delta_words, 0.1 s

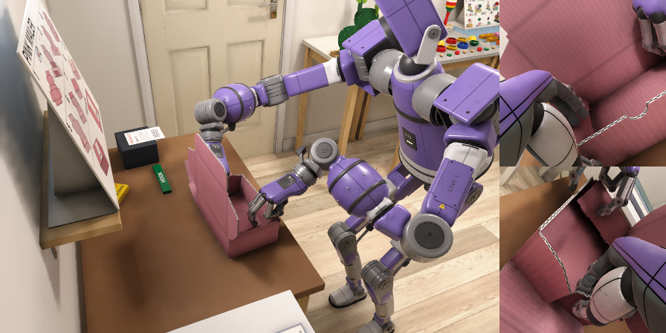R -93 700 837, -29 94 -16, 47 -1 -88, 0, tips 14 42 124, 22 54 125, 5 55 124, -10 42 56. L 54 687 718, -26 96 -14, 84 29 46, 54, tips 15 -12 124, 24 -82 125, 7 -81 125, -10 -40 66. Base. Camera 1538, 1 59 81, 100 -2 0

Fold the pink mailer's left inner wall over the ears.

R left 1 down 8 away 1 tipaway 1 tipright 1t504524489i499487494m500490495r500500500 L left 5 down 11 near 1 tipaway 4 cw 4 tipright 8 open 3t500502500i500498500m499498500r500500500 B500500500
